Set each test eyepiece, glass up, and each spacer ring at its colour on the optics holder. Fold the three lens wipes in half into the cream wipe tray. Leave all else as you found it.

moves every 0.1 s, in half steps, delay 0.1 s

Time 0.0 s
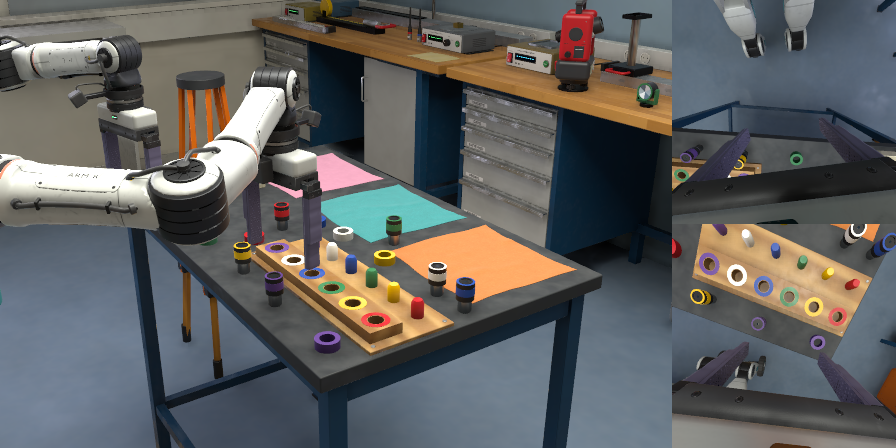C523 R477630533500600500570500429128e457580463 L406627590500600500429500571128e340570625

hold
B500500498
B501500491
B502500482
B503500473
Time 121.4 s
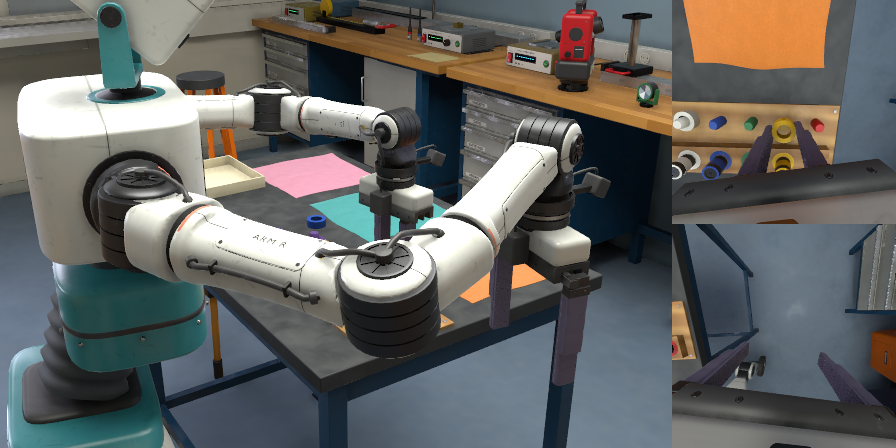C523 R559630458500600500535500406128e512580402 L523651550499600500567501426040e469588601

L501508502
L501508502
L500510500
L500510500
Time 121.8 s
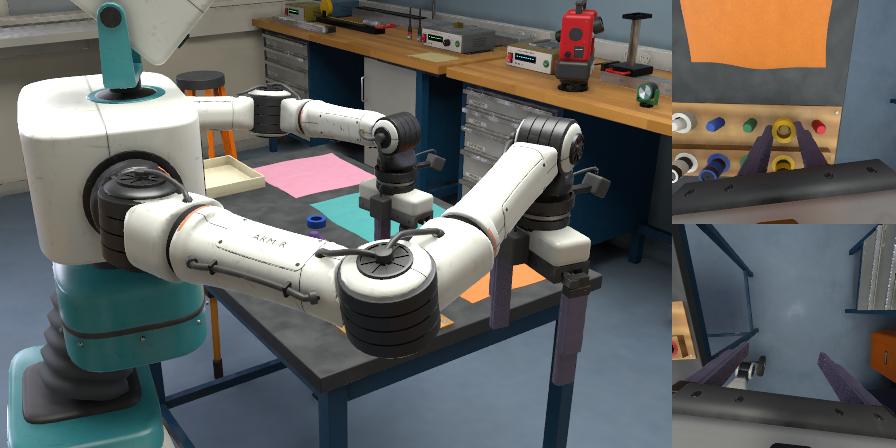C523 R559630458500600500535500406128e512580402 L523653551500600500567501426040e468589601

L500510500
L500510500
L500510500
L500508500
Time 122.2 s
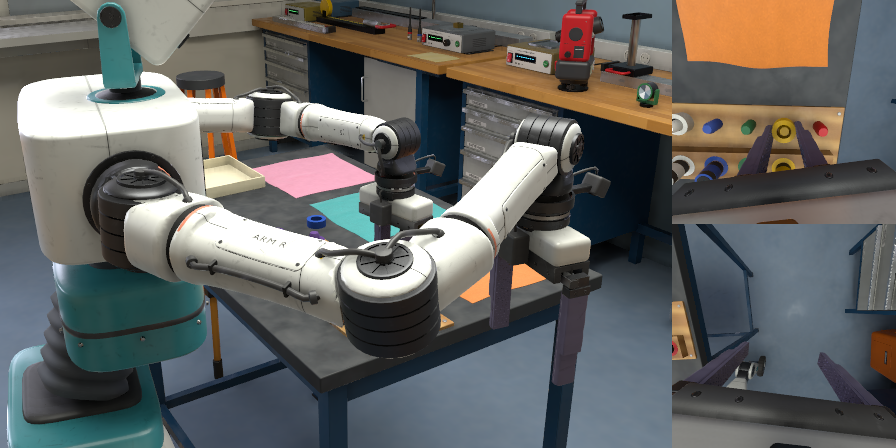C523 R559630458500600500535500406128e512580402 L523656551499600500567501426040e468590601

L500508500
L500510500
L500510500
L500510500
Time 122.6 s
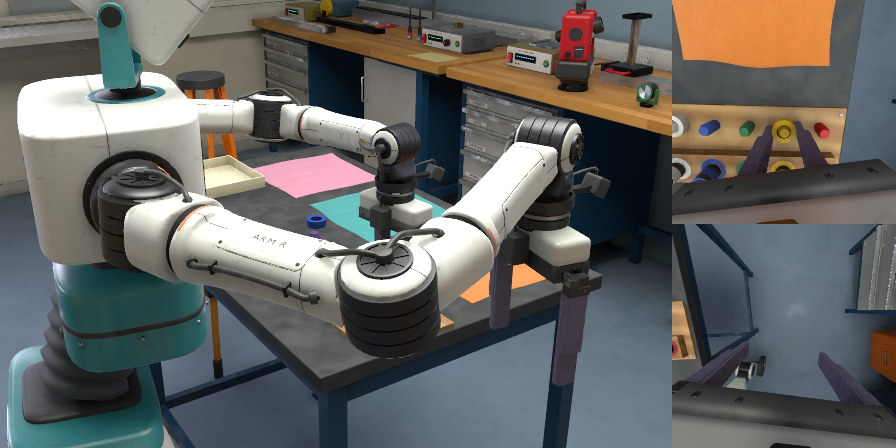C523 R559630458500600500535500406128e512580402 L524658551500600500567500426040e468591601

L500510500
L500510500
L499510498
L499510498
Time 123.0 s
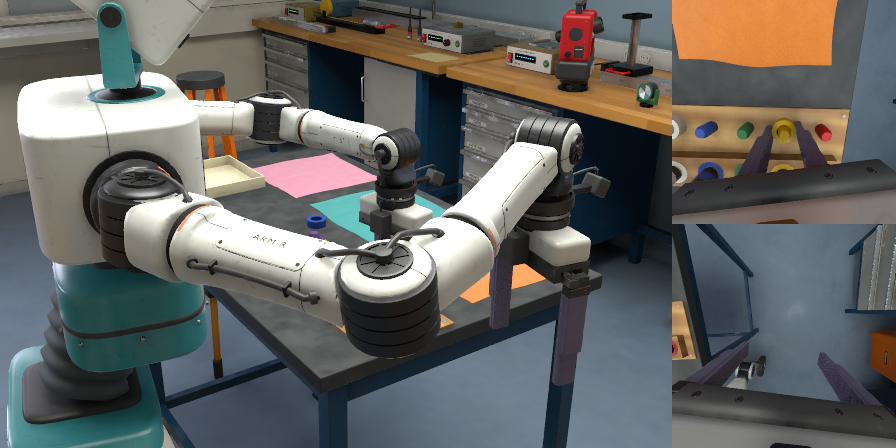C523 R559630458500600500535500406128e512580402 L523660551499600500567501426040e468592601

L500506500
L500508500
hold
L500500500
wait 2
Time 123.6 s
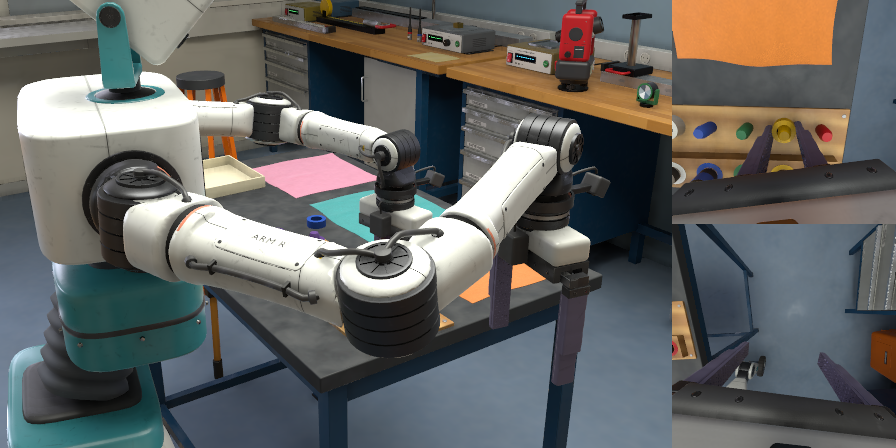C523 R559630458500600500535500406128e512580402 L523660551500600500567501426040e468592601

hold
hold
hold
L500500500500500500512
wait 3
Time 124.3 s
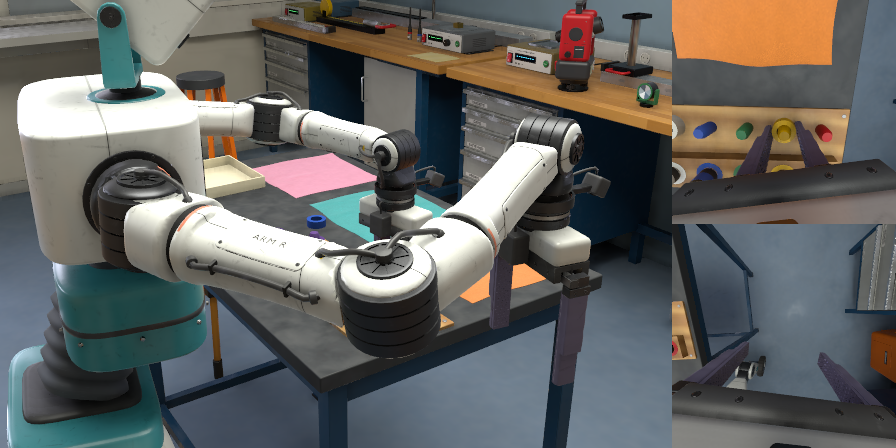C523 R559630458500600500535500406128e512580402 L523660551500600500567501426052e468592601

hold
hold
L500490500
L500478500
L500464500
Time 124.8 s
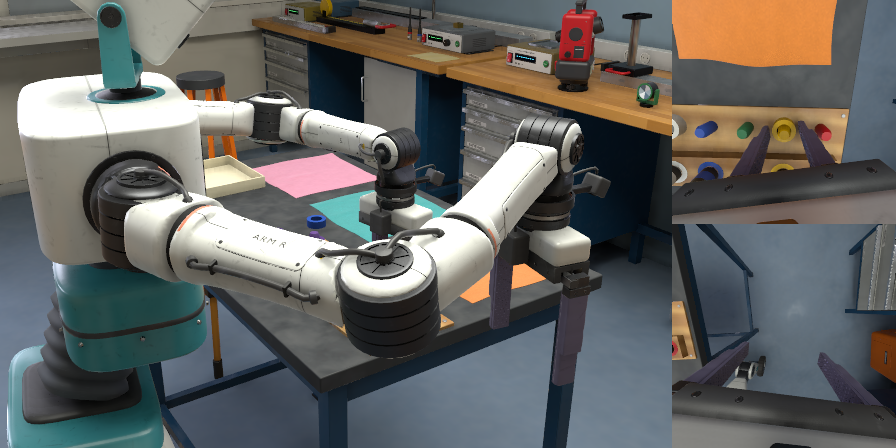C523 R559630458500600500535500406128e512580402 L524658551500600500567500426052e468591601

L499452503
L495442512
L490444526
L483462545
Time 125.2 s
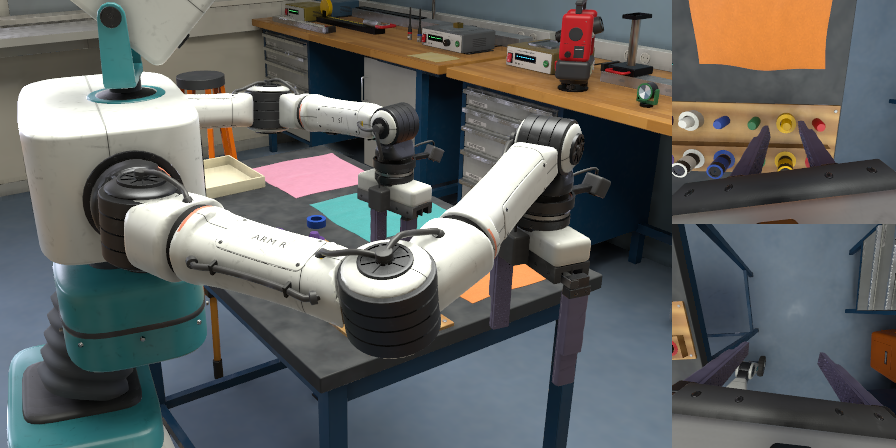C523 R559630458500600500535500406128e512580402 L522646553500600500567500426052e467586604

L478482562
L473496567
L473500567500502500503
L474500569
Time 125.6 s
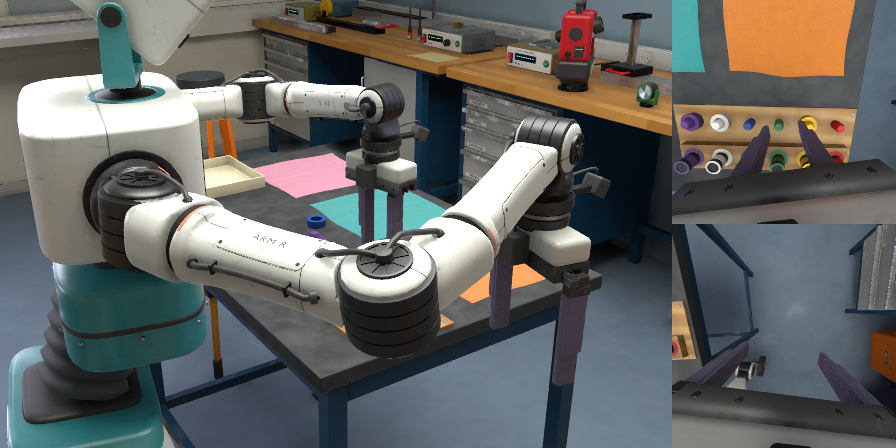C523 R559630458500600500535500406128e512580402 L517644568500600500566500425052e458585614

L474500569500502500500
L474500569501504502500
L474500569501504502505
L473502567
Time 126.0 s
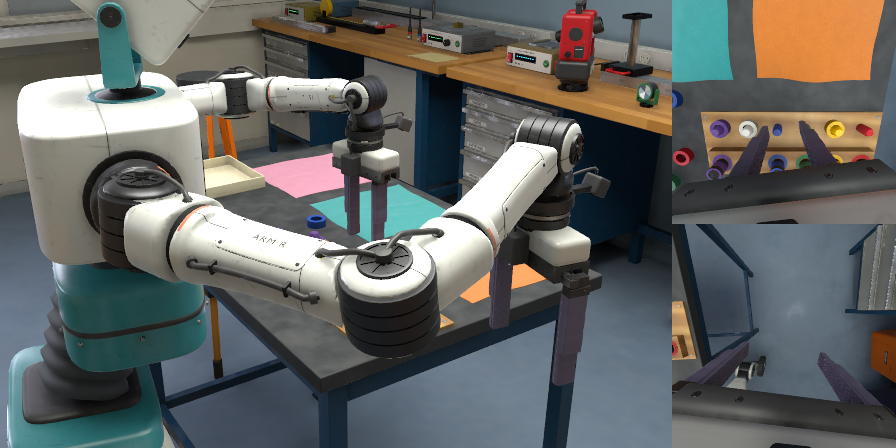C523 R559630458500600500535500406128e512580402 L511644583500600500565500424057e448585623

L473502567500502500500
L474500569
L474500569500502500503
L474500569
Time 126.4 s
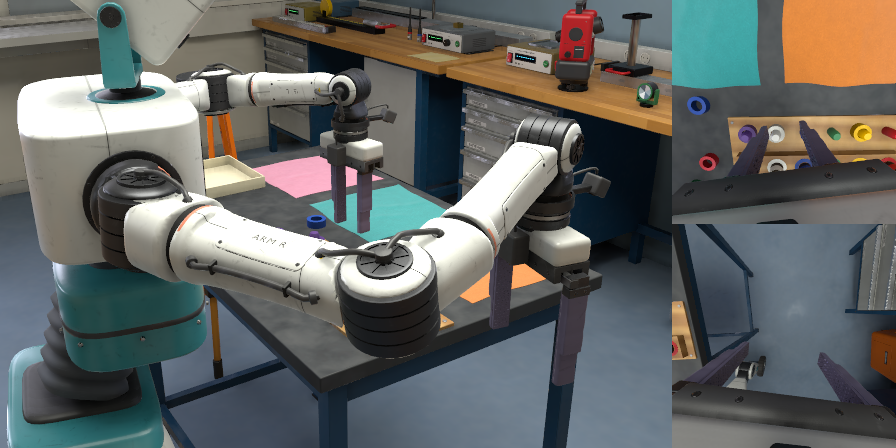C523 R559630458500600500535500406128e512580402 L505644598500600500563499423060e436585629

L474500569500502500500
L473500567
L473500567501502502500
L474500569501504502500
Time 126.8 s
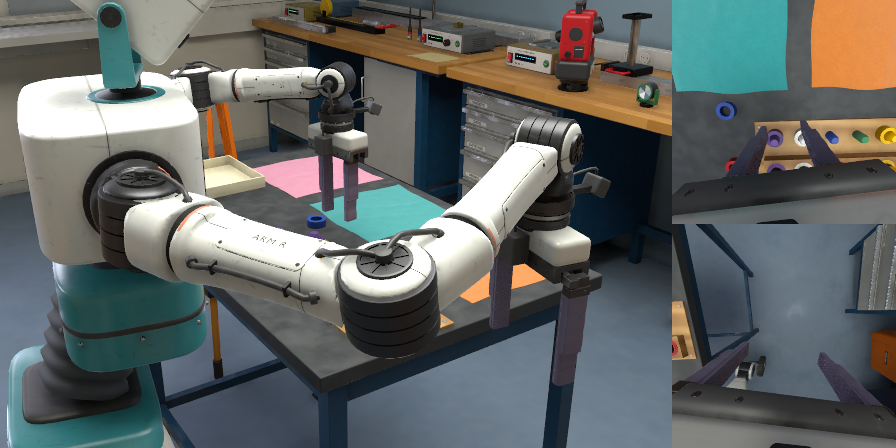C523 R559630458500600500535500406128e512580402 L499644613500600499562499422060e426584633

L474500569
L474500569502502499500
L474500569
L473502567
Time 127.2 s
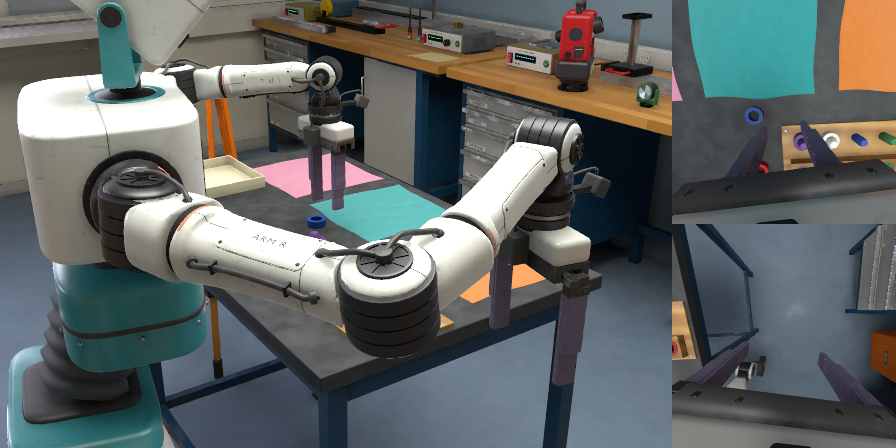C523 R559630458500600500535500406128e512580402 L493644628500600500561500421060e418584635

L475504567500500500500
L480514555
L483524539
L492528521
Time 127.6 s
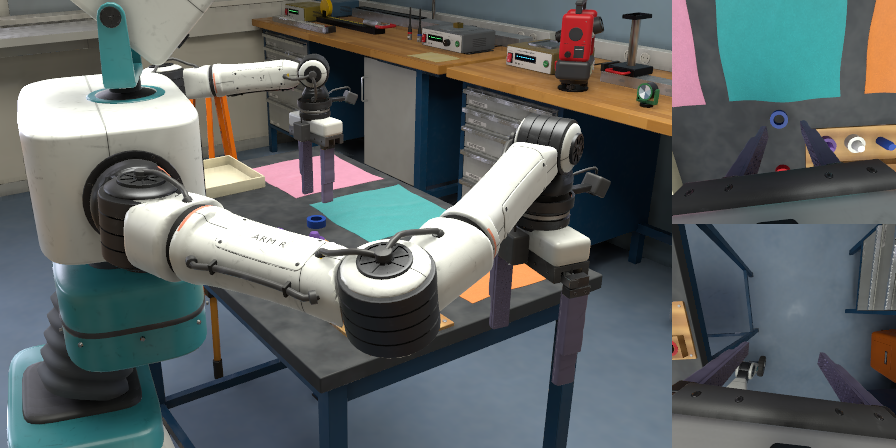C523 R559630458500600500535500406128e512580402 L488647640500600499561499420060e413584636

L498524507
L500512500
L500504500
hold
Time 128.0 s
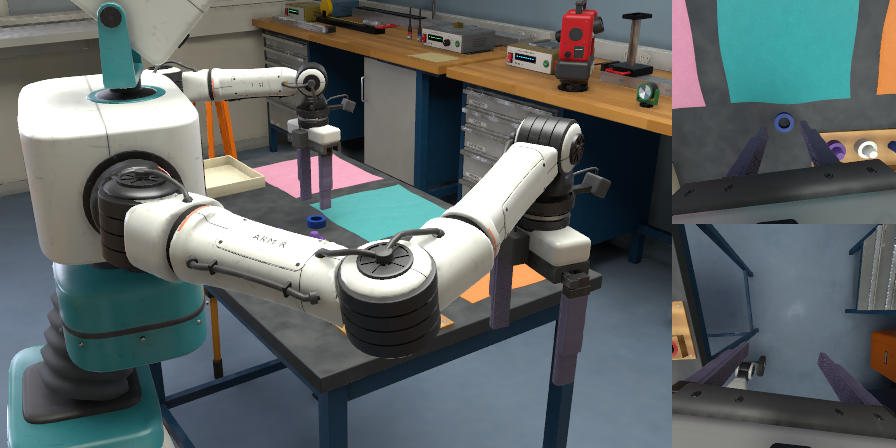C523 R559630458500600500535500406128e512580402 L487650641500600500561500421060e412585636

hold
L500522500
L500546500e502506499
L500556500e502506499
L502548499
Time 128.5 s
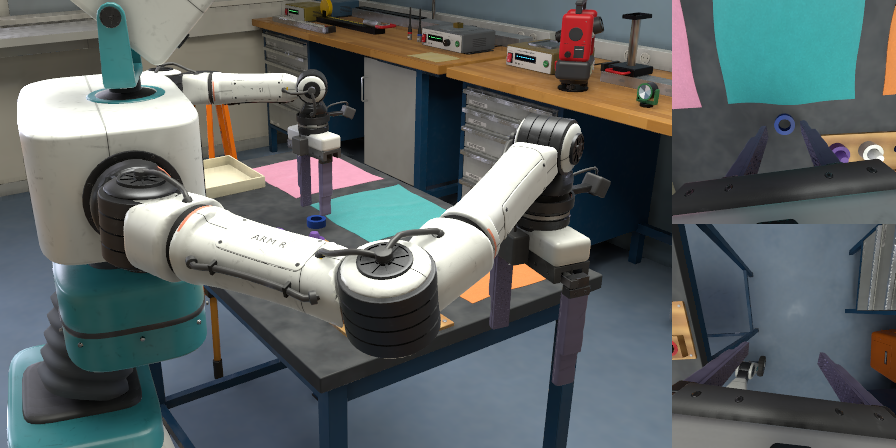C523 R559630458500600500535500406128e512580402 L487657641500600500561500421060e413586635

L499528498
L500510500
hold
L500500500
